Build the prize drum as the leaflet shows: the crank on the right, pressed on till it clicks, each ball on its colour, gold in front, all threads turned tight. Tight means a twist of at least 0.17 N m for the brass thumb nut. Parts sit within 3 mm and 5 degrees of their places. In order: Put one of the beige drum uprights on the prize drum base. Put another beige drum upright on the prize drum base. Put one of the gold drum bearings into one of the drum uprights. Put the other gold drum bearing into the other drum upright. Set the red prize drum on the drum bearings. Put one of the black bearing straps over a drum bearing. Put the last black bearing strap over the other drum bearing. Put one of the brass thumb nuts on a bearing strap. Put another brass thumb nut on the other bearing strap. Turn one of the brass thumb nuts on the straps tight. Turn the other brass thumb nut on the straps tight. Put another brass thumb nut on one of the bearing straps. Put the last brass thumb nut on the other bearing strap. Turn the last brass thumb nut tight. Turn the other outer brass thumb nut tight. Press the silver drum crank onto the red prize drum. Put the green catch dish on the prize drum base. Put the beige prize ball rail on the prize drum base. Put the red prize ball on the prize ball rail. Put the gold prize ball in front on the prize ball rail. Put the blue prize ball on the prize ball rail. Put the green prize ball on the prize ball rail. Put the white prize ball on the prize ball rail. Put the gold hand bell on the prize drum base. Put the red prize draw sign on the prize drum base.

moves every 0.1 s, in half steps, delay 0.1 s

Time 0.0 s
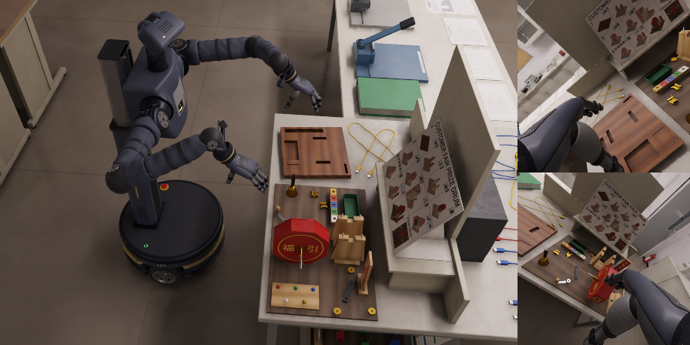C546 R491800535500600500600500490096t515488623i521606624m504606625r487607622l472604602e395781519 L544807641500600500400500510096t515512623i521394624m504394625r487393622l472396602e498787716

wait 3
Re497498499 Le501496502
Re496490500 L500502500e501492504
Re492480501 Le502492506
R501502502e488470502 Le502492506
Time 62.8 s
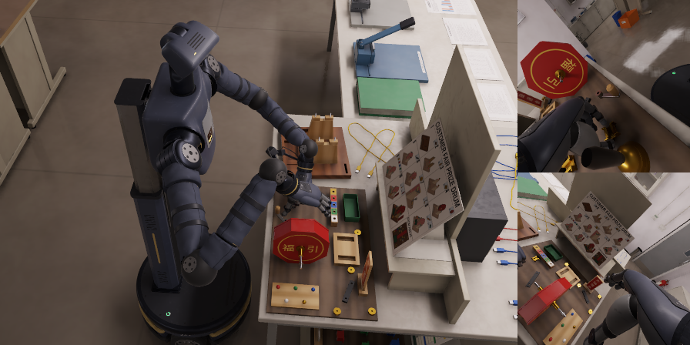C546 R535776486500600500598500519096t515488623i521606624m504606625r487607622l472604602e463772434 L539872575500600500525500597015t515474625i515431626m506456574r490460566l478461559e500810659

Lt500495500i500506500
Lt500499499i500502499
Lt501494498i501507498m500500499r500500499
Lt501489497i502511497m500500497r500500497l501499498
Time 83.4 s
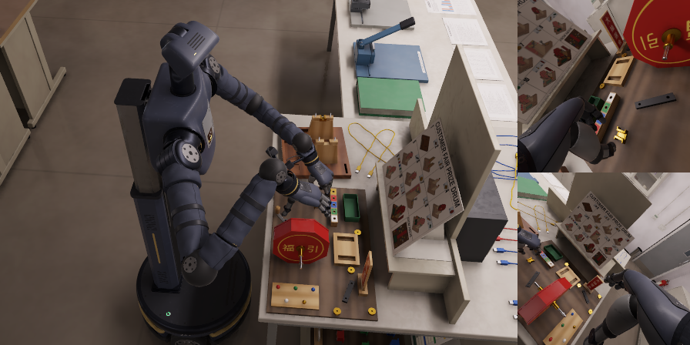C546 R535776486500600500598500519096t515488623i521606624m504606625r487607622l472604602e463772434 L561858574503600501421502561023t515480625i515427626m506457574r490460566l479461560e496815656

L499500503501464502500
L501500502500464500500
L500500500500464500500
L499502503500464500500
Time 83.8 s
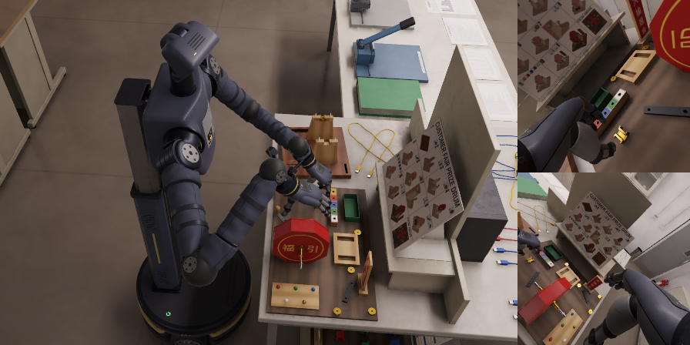C546 R535776486500600500598500519096t515488623i521606624m504606625r487607622l472604602e463772434 L560858575501600501407501537023t515480625i515427626m506457574r490460566l479461560e493820651

L499500503500464500500e493512475
L499500503498464501500
L501500502500466500500
L500500500501474502500
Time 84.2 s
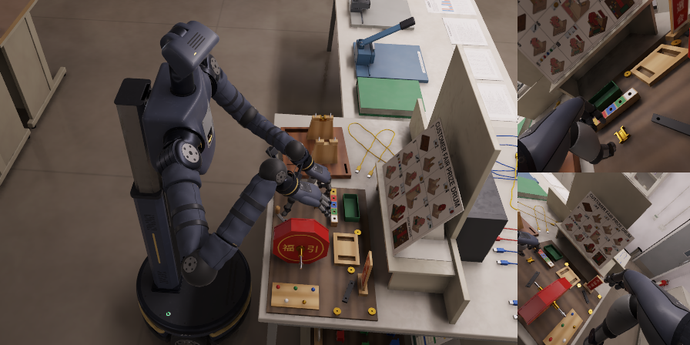C546 R535776486500600500598500519096t515488623i521606624m504606625r487607622l472604602e463772434 L560858575501600500401501510023t515480625i515427626m506457574r490460566l479461560e491823645

L501500502501482502500
L499500503500488500500
hold
hold
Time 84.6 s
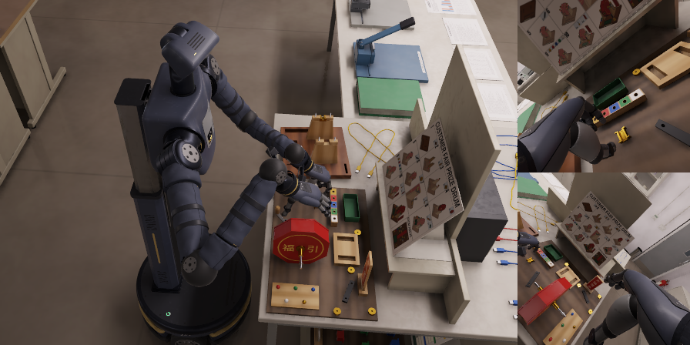C546 R535776486500600500598500519096t515488623i521606624m504606625r487607622l472604602e463772434 L560858575500600500400500497023t515480625i515427626m506457574r490460566l479461560e490825641

L500500500
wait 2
L500510500
L500522500
L500538500
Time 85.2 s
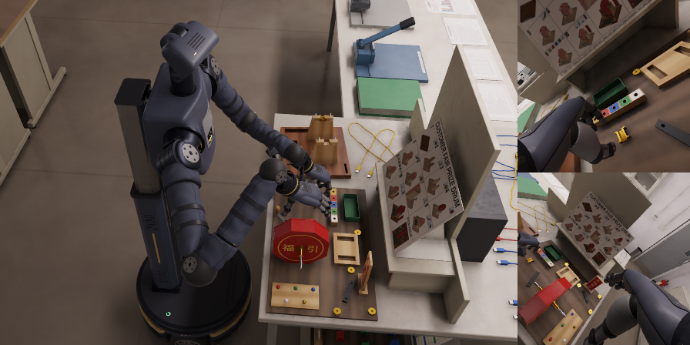C546 R535776486500600500598500519096t515488623i521606624m504606625r487607622l472604602e463772434 L560859575500600500400500497023t515480625i515427626m506457574r490460566l479461560e490825641

L502546499
L500546500
L500540500
L500526500500498500500
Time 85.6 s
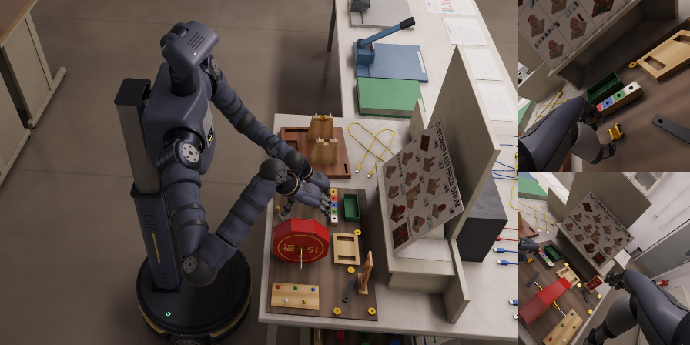C546 R535776486500600500598500519096t515488623i521606624m504606625r487607622l472604602e463772434 L560868575500600500400500497023t515480625i515427626m506457574r490460566l479461560e487826640

L500514500
L500506500500500500500
hold
hold
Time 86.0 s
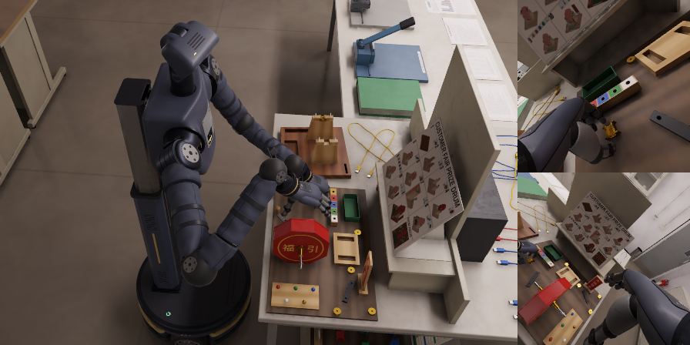C546 R535776486500600500598500519096t515488623i521606624m504606625r487607622l472604602e463772434 L560872575500600500400500497023t515480625i515427626m506457574r490460566l479461560e486827639

Lt500494500i500505500
Lt500493500
Li500506500
Lt500494500i500506500
Lt500495500i500506500
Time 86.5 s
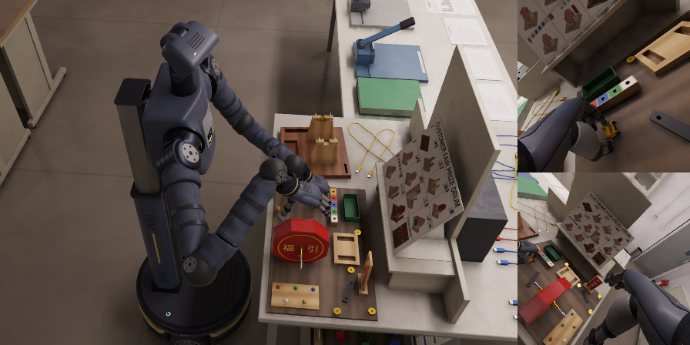C546 R535776486500600500598500519096t515488623i521606624m504606625r487607622l472604602e463772434 L560872575500600500400500497015t515474625i515431626m506457574r490460566l479461560e486827639

Lt500495500i500506500
Lt500498499i500503499
Lt501493498i501508498m500500498r500500498l500500499
Lt501488496i502512496m500500497r500500497l500500497
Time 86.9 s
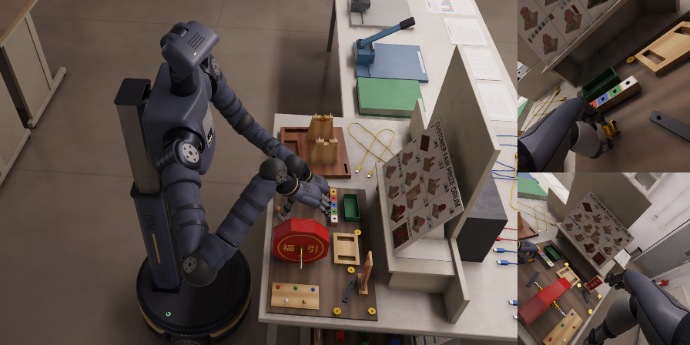C546 R535776486500600500598500519096t515488623i521606624m504606625r487607622l472604602e463772434 L560872575500600500400500497010t515471625i515435626m506457574r490460566l479461560e486827639

Lt501486496i502513496m500500497l501500497
Lt501485496i502514496m500500497r500500497
Lt501486496m500500497r500500497l501499498
Lm500500497l500500498
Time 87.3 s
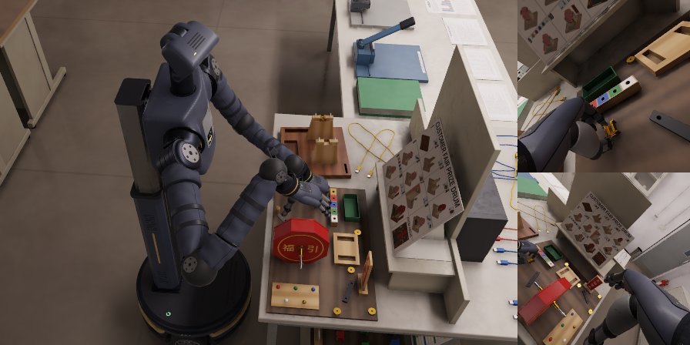C546 R535776486500600500598500519096t515488623i521606624m504606625r487607622l472604602e463772434 L560872575500600500400500497009t515470624i515436626m506456571r490460563l479461556e486827639

Lm500500497r500500497l500500498
Lm500500497l500500498
Lm500500497r500499497l500499498
L500494500
L500484500m500500497r500499498l500499498
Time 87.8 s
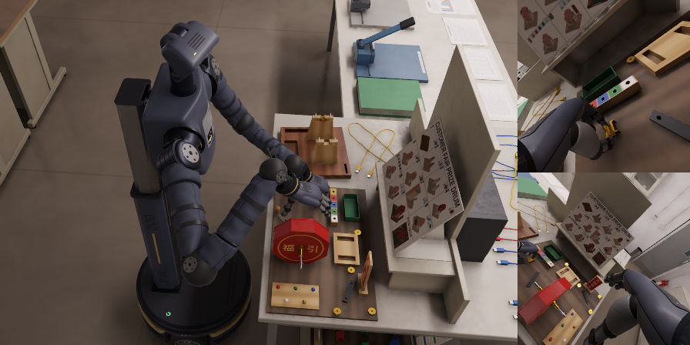C546 R535776486500600500598500519096t515488623i521606624m504606625r487607622l472604602e463772434 L560872575500600500400500497009t515470624i515436626m507456566r490460559l479460553e486827639

L501462502500502500500e512492510
L500444506500504500500e517488517
L505434519499510498500m500499499r499499499l500499499e517484528
L508430533501518497500e517478545
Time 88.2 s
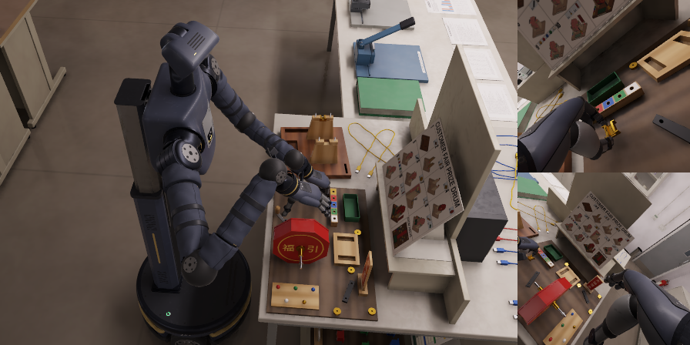C546 R535776486500600500598500519096t515488623i521606624m504606625r487607622l472604602e463772434 L561863576500600500400500499009t515470624i515436626m507456564r490459557l478459552e489824643

L512436551500526496500
L517448562500532496500r500498499
L519452568500536496500
L519452568500538494500
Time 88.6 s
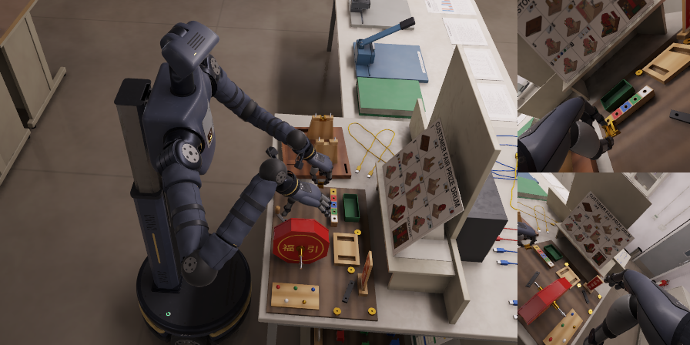C546 R535776486500600500598500519096t515488623i521606624m504606625r487607622l472604602e463772434 L563851586504600501401503517009t515470624i515436626m507455563r490458556l478458551e491819655

L517452568500538494500
L517452568500536494500
L517458564500536494500
L516464560498536494500
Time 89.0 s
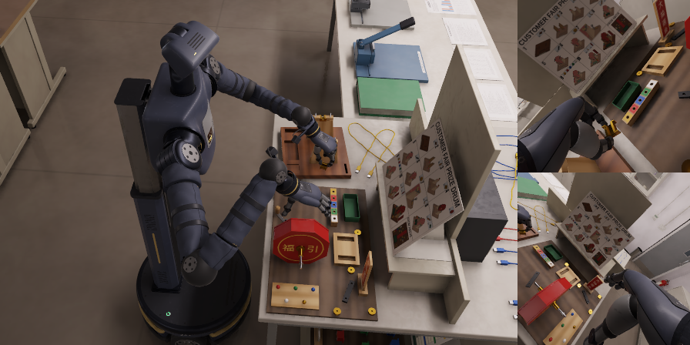C546 R535776486500600500598500519096t515488623i521606624m504606625r487607622l472604602e463772434 L567840601509600499411508544009t515470624i515436626m507455563r490457556l478458551e490808673

L513472553498536494500
L510482545498538494500
L508488540496538495500
L508490540496536495500
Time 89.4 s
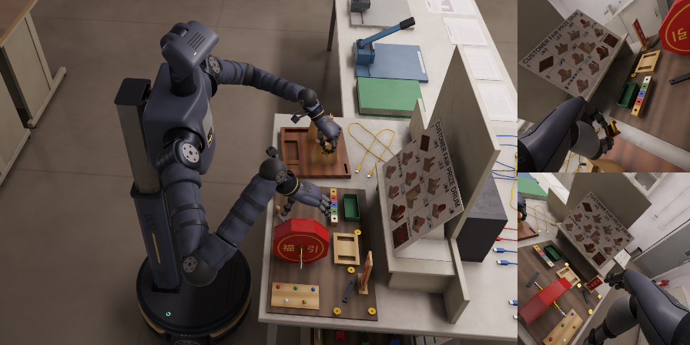C546 R535776487500600500598500519096t515488623i521606624m504606625r487607622l472604602e463772434 L570834613513599496427512567009t515470624i515436626m507455563r490457556l478458551e488797684

L510490539496536495500
L508490538496538495500
L507492536496538495500
L507492536496536495500
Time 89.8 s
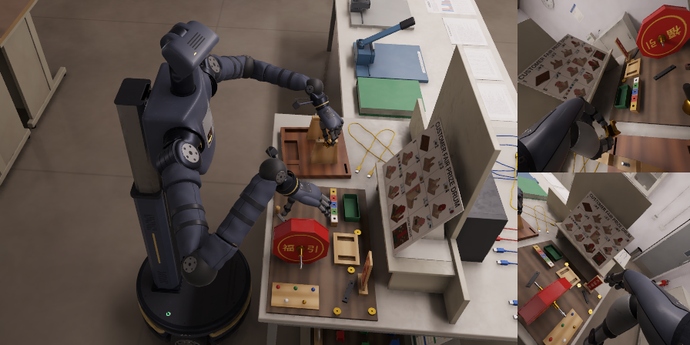C546 R535776486500600500598500519096t515488623i521606624m504606625r487607622l472604602e463772434 L572832621514598489449517585009t515470624i515436626m507455563r490457556l478458551e487792688

L505494532496538495500
L505498530496538495500
L503504526496536495500
L499508522497532497500
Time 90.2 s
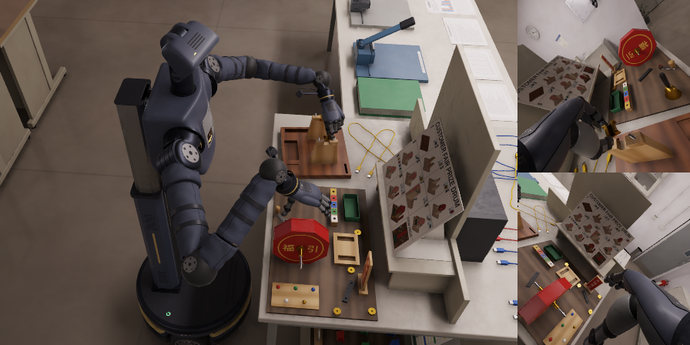C546 R535776486500600500598500519096t515488623i521606624m504606625r487607622l472604602e463772434 L574831628514597482476521595009t515470624i515436626m507455563r490457556l478458551e490792686

L499506513497524497500
L499504509497516499500
hold
hold
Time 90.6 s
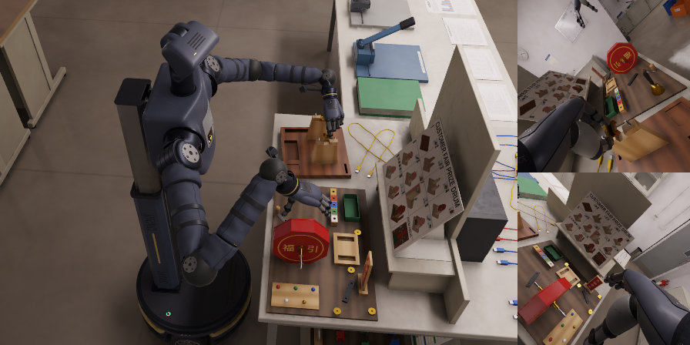C546 R535776486500600500598500519096t515488623i521606624m504606625r487607622l472604602e463772434 L573832632512596477495524597009t515470624i515436626m507455563r490457556l478458551e493793683

hold
hold
hold
L500504500502502499500
L499510503501502497500
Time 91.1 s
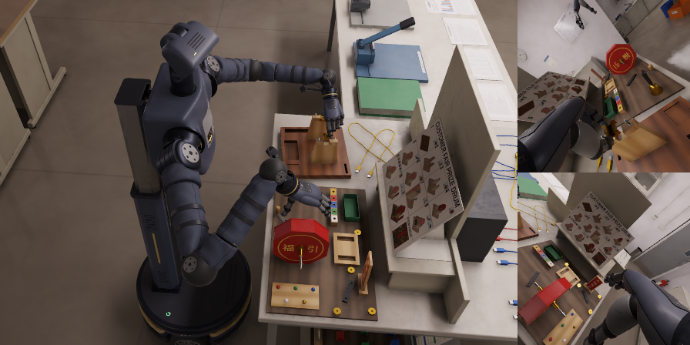C546 R535776486500600500598500519096t515488623i521606624m504606625r487607622l472604602e463772434 L573832632512597477495524597009t515470624i515436626m507455563r490457556l478458551e494793683

L498512501501500497500
L498512501502500499500
L500510500
L500508500
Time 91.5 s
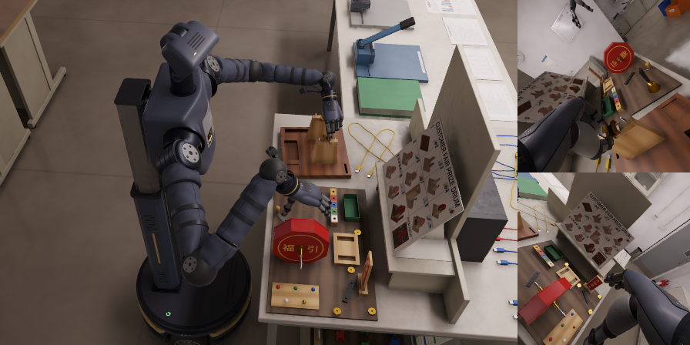C546 R535776487500600500598500519096t515488623i521606624m504606625r487607622l472604602e463772434 L573835632513597478496523597009t515470624i515436626m507455563r490457556l478458551e493794682

L500504500
L500502500
L499500498
L500500496
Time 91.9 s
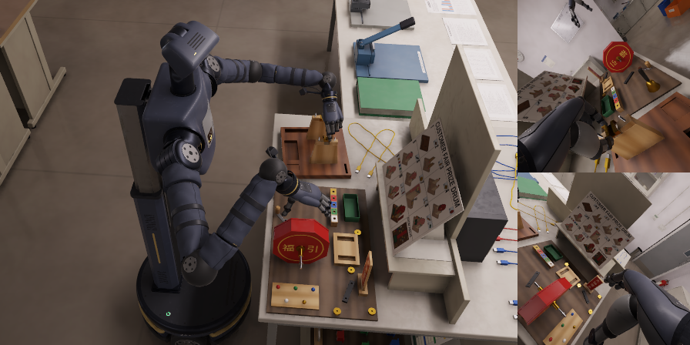C546 R535776486500600500598500519096t515488623i521606624m504606625r487607622l472604602e463772434 L573836632513597478496523597009t515470624i515436626m507455563r490457556l478458551e493794682

L500500494
L500500496502500499500
L499500496506500500500
L496500495511498500500
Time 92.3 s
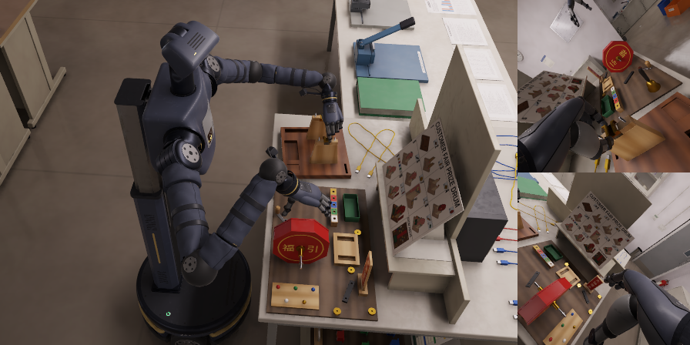C546 R535776486500600500598500519096t515488623i521606624m504606625r487607622l472604602e463772434 L573836631513597479496522598009t515470624i515436626m507455563r490457556l478458551e493794682

L495502498511498500500
L496502500509500501500
L498502501503502509500
L503504501499502515500
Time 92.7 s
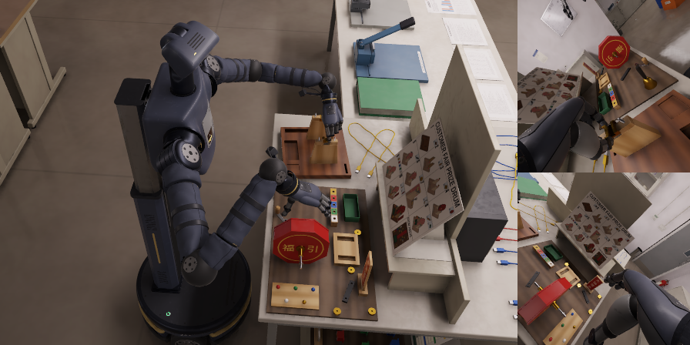C546 R535776486500600500598500519096t515488623i521606624m504606625r487607622l472604602e463772434 L573836631512598486496514599009t515470624i515436626m507455563r490457556l478458551e494793682

L504502500500506513500
L502500499500512506500
L501500497501514502500
L500502496505514502500
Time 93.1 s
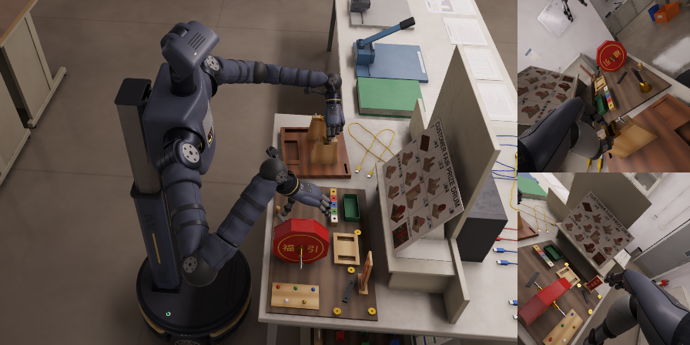C546 R535776486500600500598500519096t515488623i521606624m504606625r487607622l472604602e463772434 L573837631503599485501515599009t515470624i515436626m507455563r490457556l478458551e498793679

L500502496515508505500
L502506495521500509500
L504508494519496512500
L503508497515494512500
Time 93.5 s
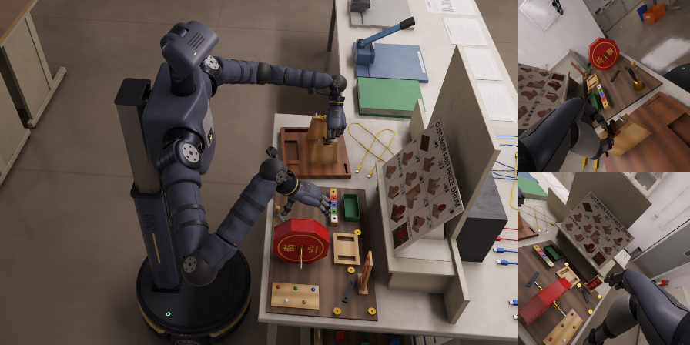C546 R535776486500600500598500519096t515488623i521606624m504606625r487607622l472604602e463772434 L573838630497600496504504600009t515470624i515436626m507455563r490457556l478458551e503792676

L502504499509494507500
hold
L500500500500500500500
L500500500
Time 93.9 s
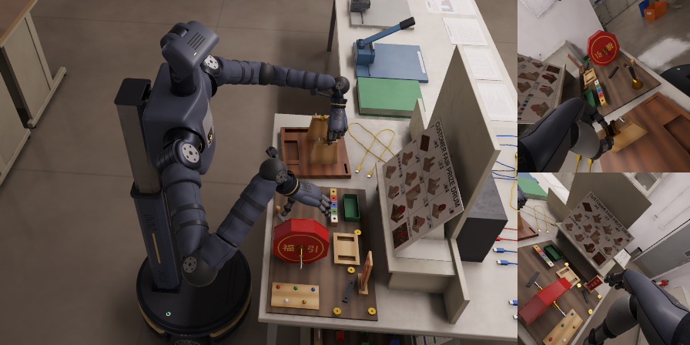C546 R535776486500600500598500519096t515488623i521606624m504606625r487607622l472604602e463772434 L573839630493600502501498600009t515470624i515436626m507455563r490457556l478458551e506791674

hold
L500502500500498500500
L501506502
L499508503500498500500
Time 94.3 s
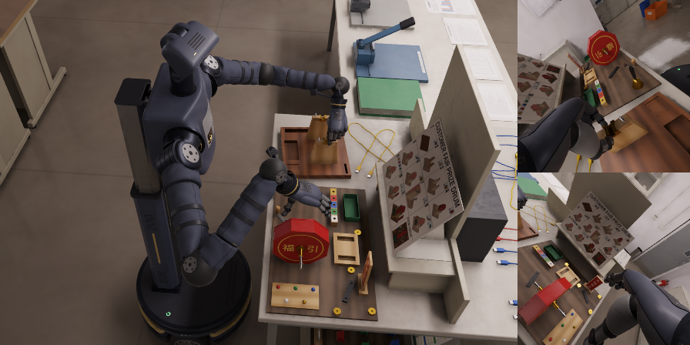C546 R535776486500600500598500519096t515488623i521606624m504606625r487607622l472604602e463772434 L574839630493600501500499600009t515470624i515436626m507455563r490457556l478458551e505791674

L500506500
L500504500
L500504500
hold
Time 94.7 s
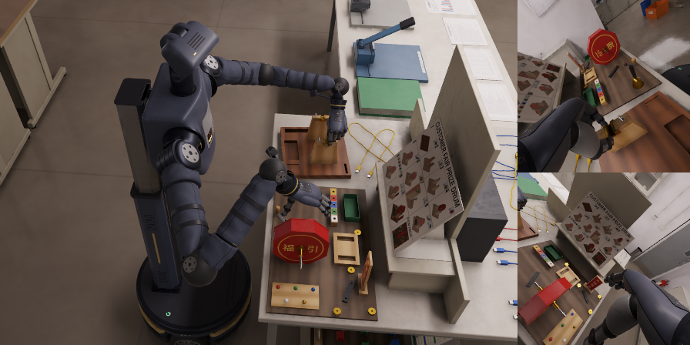C546 R534776486500600500598500519096t515488623i521606624m504606625r487607622l472604602e463772434 L574841630493600501500499600009t515470624i515436626m507455563r490457556l478458551e505791674

hold
Lt500494499i501508498
Lt499500500i500501500
Lt500501500i500498500
Lt500502500i500497500
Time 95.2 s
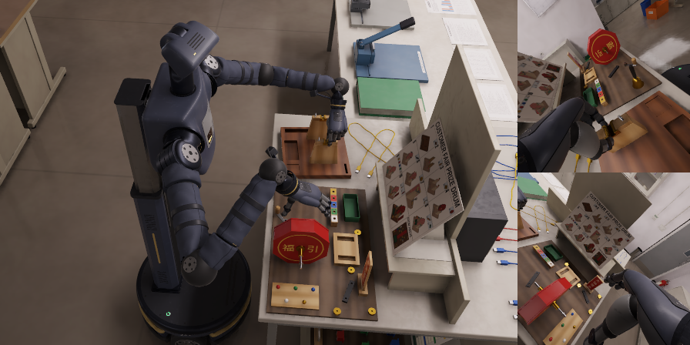C546 R534776486500600500598500519096t515488623i521606624m504606625r487607622l472604602e463772434 L574841630493600501500499600011t515471625i515436626m507455563r490457556l478458551e505791674

Lt500503500i500496500
Lt500508500i500492500m500500502r500501502l500501501
Lm500500506r500504504l501503503
Lr500501505l500501504
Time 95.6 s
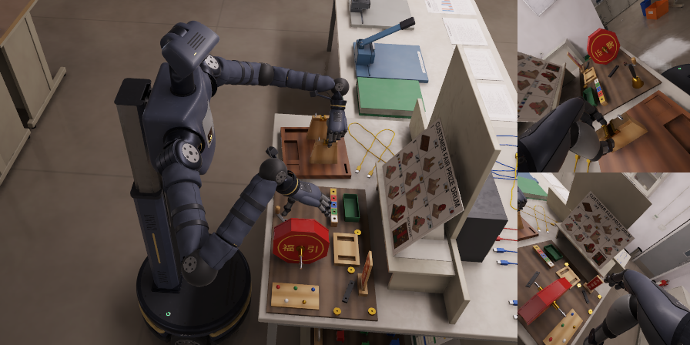C546 R535776486500600500598500519096t515488623i521606624m504606625r487607622l472604602e463772434 L574841630493600501500499600017t515475625i515431626m507455563r490457556l478458551e505792674

Li500499500m500500506r500501503l500501503
Lm500501505r500499504l500499504
Lm500501505l501501504
Lr500499503l501501504
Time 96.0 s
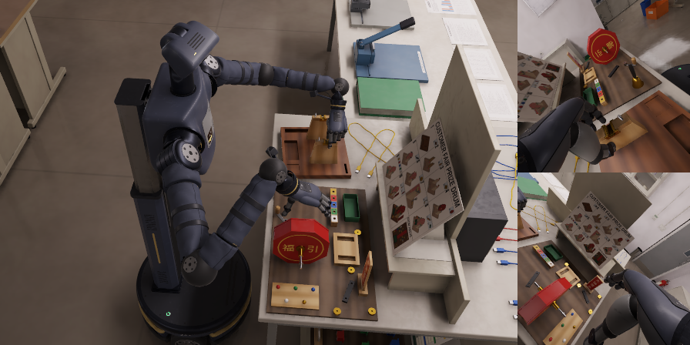C546 R535776486500600500598500519096t515488623i521606624m504606625r487607622l472604602e463772434 L574841630493600501500499600024t515480625i515426626m507456571r490459561l478460555e505791674

Lr500500502
hold
Lr500501501
Lr500501501
hold
L500496500
L500488500
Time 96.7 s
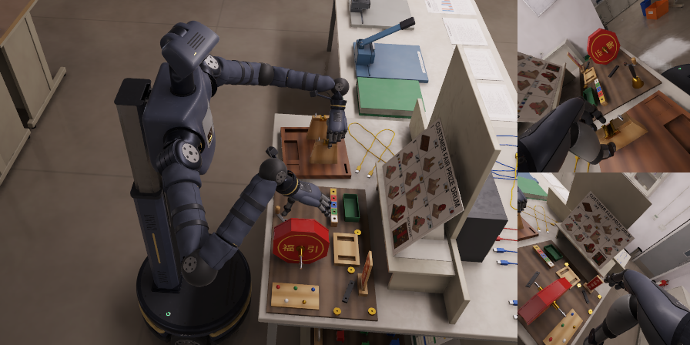C546 R535776486500600500598500519096t515488623i521606624m504606625r487607622l472604602e463772434 L574841630493600501500499600024t515480625i515426626m507456574r490460565l479461559e505791674

L500472500e502484510
L500454500
L500450500
L498456501
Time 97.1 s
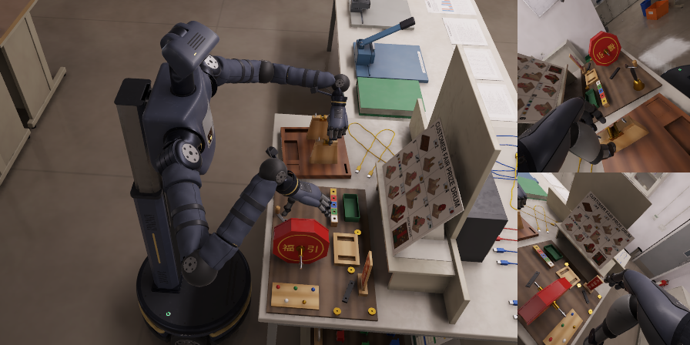C546 R535776486500600500598500519096t515488623i521606624m504606625r487607622l472604602e463772434 L574835630493600501500498600024t515480625i515426626m507456574r490460566l479461559e506789675

L498472501
L500488500
hold
hold
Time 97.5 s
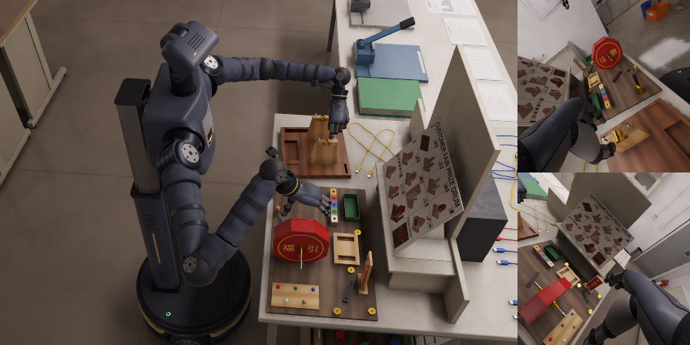C546 R535776486500600500598500519096t515488623i521606624m504606625r487607622l472604602e463772434 L573828630493600501500498600024t515480625i515426626m507456574r490460566l479461559e506787676

hold
Lt500501500i500499500m500500501
Lt500507501i501491501m499499512
Lt500519501i504480501m498489532
Lt500527499i506476499m499461546
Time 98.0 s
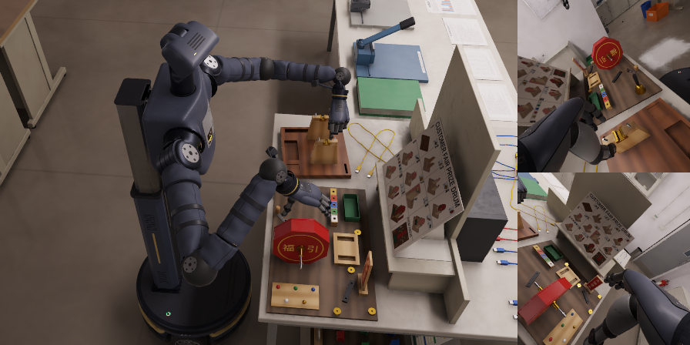C546 R535776486500600500598500519096t515488623i521606624m504606625r487607622l472604602e463772434 L574829630493600501500499600030t515484625i516421627m506457582r490460566l479461559e506787676

Lt500525497i506480498m501441537
Li505487497m502454517
Lm501473502
Lm500490499
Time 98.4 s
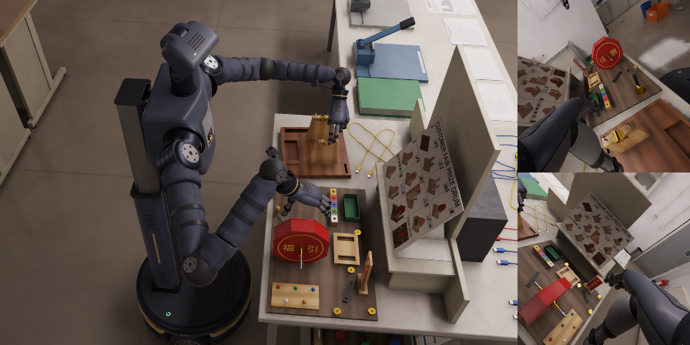C546 R535776486500600500598500519096t515488623i521606624m504606625r487607622l472604602e463772434 L574829630493600501500499600096t515511623i523396625m506401625r490460566l479461559e506787676

Lm500494500
Li500499500
hold
hold
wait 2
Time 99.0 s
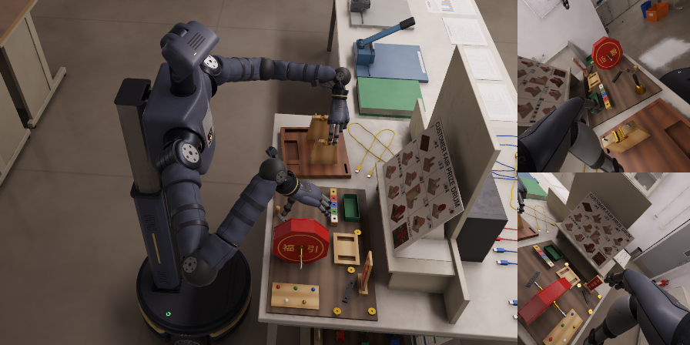C546 R535776486500600500598500519096t515488623i521606624m504606625r487607622l472604602e463772434 L574829630493600501500499600096t515512623i524394624m506393625r490460566l479461559e506787676

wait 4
L494496485t500492501i500506501m500504500
L489492466t500489501i500509501m500512500
L482488440499500498500t500490501i500508501
L476486417i500506500m500506500
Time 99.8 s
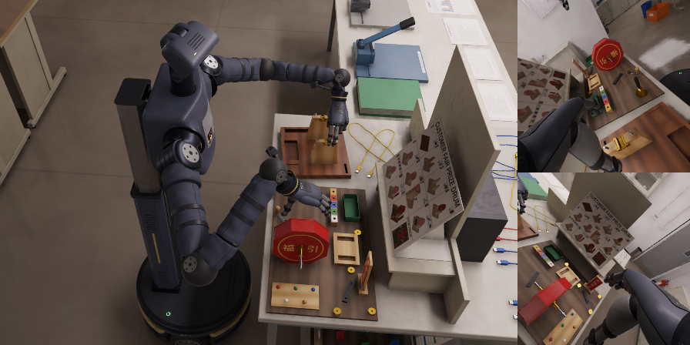C546 R535776487500600500598500519096t515488623i521606624m504606625r487607622l472604602e463772434 L572827625493600501500499600087t515504624i523402625m506401625r490460566l479461559e506787676

L471482404499502498500t500495501
L469482400499502498500t500499500m500501500
L469482399499502498500
L469482399499502498500e522504466
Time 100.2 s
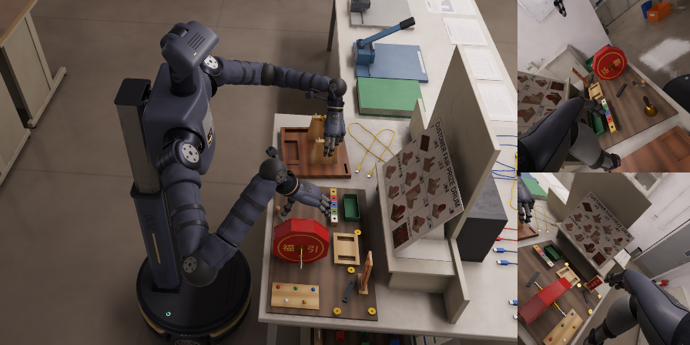C546 R535776486500600500598500519096t515488623i521606624m504606625r487607622l472604602e463772434 L566824604495600501501499600079t515499624i523406625m506405625r490460566l479461559e508790672

L471480398t500501500
L469482399499500498500
L469486399499502496500
L471488398
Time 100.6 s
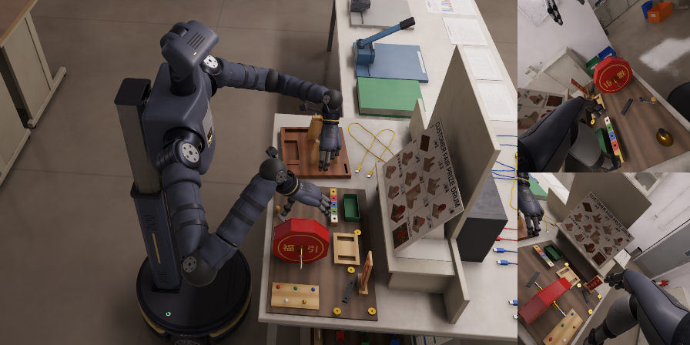C546 R535776486500600500598500519096t515488623i521606624m504606625r487607622l472604602e463771434 L559820581496600501501499600080t515501624i523406625m506405625r490460566l479461559e513791663

L471494398
L471496398499500498500
L470498396
L468498397499502496500
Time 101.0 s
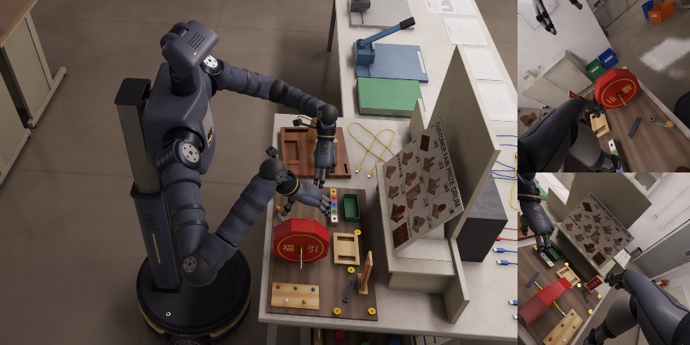C546 R535776486500600500598500519096t515488623i521606624m504606625r487607622l472604602e463771434 L553819558497600501502499600080t515501624i523406625m506405625r490460566l479461559e519793649

L468496397
L471496398
L471498398499500498500
L469500400
